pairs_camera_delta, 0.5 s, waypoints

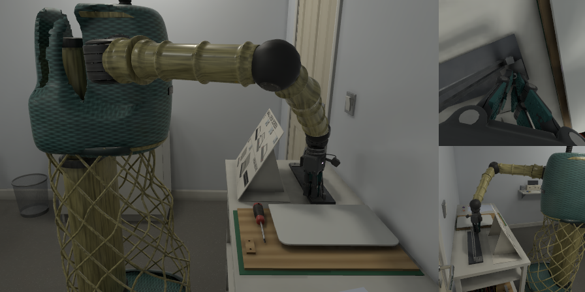R 339 168 1267, -1 96 29, -60 23 -77, 9. Base. Camera 568, 1 -95 -30

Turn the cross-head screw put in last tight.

position x=+10 y=-2 z=+6 rotation rx=-0.5 ry=+40.5 rz=+12.4 grip=-9 | base forward=+0 left=+0 turn_left=+0.0
